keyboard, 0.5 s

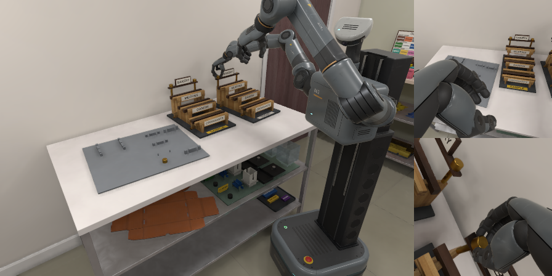R 65 512 1809, 4 99 16, -91 -3 41, 16, tips 17 34 122, 25 67 124, 6 65 124, -13 41 62. L 163 206 981, 30 85 44, 90 -10 -41, 29, tips 17 -24 123, 26 -70 125, 6 -70 124, -15 -70 121. Base. Camera 728, -1 48 88, 100 3 0

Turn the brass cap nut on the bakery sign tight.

R> a4 s1 e45 x16 thumb 0 4 -2 index 0 -4 -1 middle 0 -3 0 ring 0 1 -3 L> x1
